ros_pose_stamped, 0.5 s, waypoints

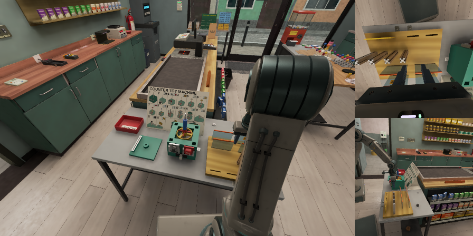R 448 -176 177, 4 -1 -100, 21 98 0, 38. Base. Head -1 41. Camera 7 148 734, 75 -2 -66, -3 -100 0
pose: {position: {x: 0.4480, y: -0.1757, z: 0.1773}, orientation: {x: 0.107, y: 0.994, z: -0.002, w: 0.023}}
gripper: {position: 0.0384}
base: {forward: 0.0000, left: 0.0000, turn_left: 0.000}
head: {pan: -0.025, tilt: 0.724}

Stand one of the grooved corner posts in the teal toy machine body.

pose: {position: {x: 0.4352, y: -0.2128, z: 0.1489}, orientation: {x: 0.120, y: 0.993, z: -0.001, w: 0.001}}
head: {pan: -0.028, tilt: 0.725}
